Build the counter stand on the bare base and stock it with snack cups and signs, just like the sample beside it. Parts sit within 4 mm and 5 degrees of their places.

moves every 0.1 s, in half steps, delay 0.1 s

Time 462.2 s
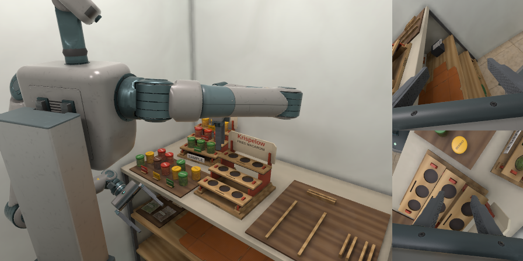C523 R519644531500600500524500597058e569568463 L447694472577544453436550442128e343653437

R391580513500456500500
R395580520500458500500e453548578
R406574525502462501500
R423564524500468500500
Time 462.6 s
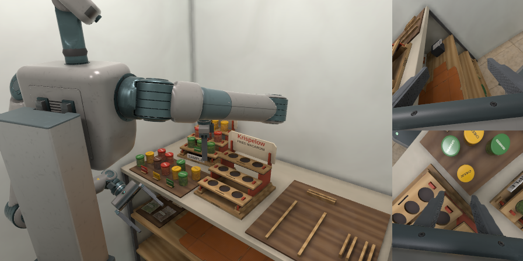C523 R501658534500600500498500600058e561577476 L447694472577544453436550442128e343653437

R444550520502478501500
R464538514500486500500
R481522507
hold
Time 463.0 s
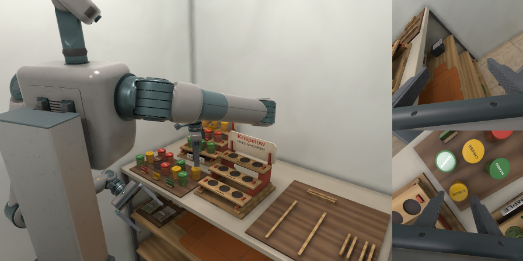C523 R494666537500600500487500599058e556582482 L447694472577544453436550442128e343653437

hold
hold
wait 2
R499510497
R501522498
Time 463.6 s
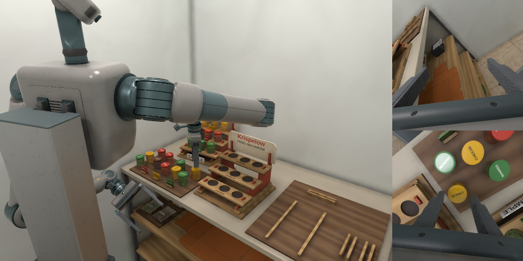C523 R494666537500600500487500599058e556582482 L447694472577544453436550442128e343653437

R501538498
R500544500
R498540499
R497532501
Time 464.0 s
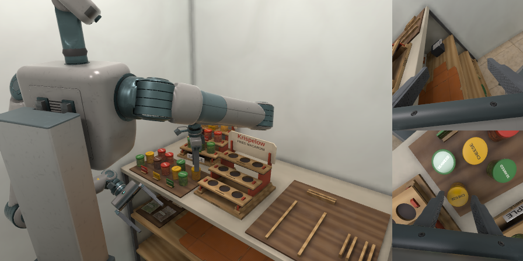C523 R494673537500600500487500599058e555586482 L447694472577544453436550442128e343653437

hold
R498506499
hold
hold
hold
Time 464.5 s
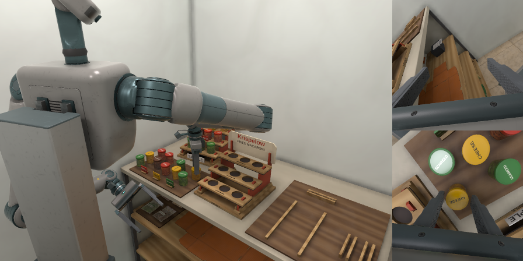C523 R494676537500600500487500599058e554587482 L447694472577544453436550442128e343653437

R498498499500500500485
hold
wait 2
R499496497500500500495
R499484497
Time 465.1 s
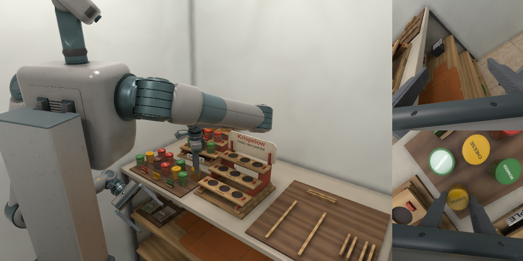C523 R494676537500600500487500599047e554587482 L447694472577544453436550442128e343653437

R499466497
R501434498
R505408497
R517388493500498500500
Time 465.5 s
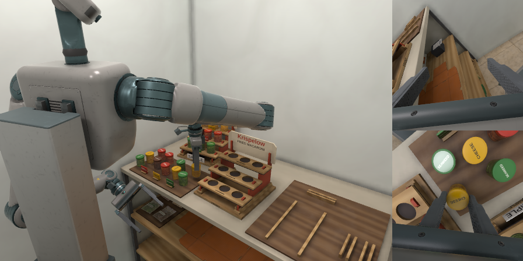C523 R495667537500600500487500599047e556583481 L447694472577544453436550442128e343653437

R533382487
R552388481500496500500
R573400474500494500500e547428443
R592422468498492499500
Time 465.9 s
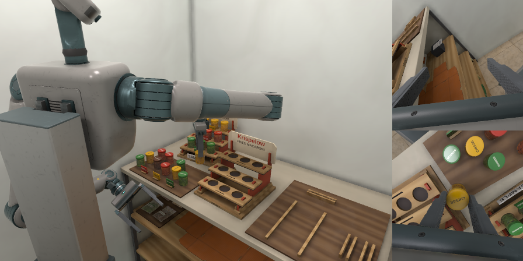C523 R503648534500600501485499599047e563571475 L447694472577544453436550442128e343653437

R605440463498492499500
R613462460498492499500
R619476459500492500500
R621486460501492498500
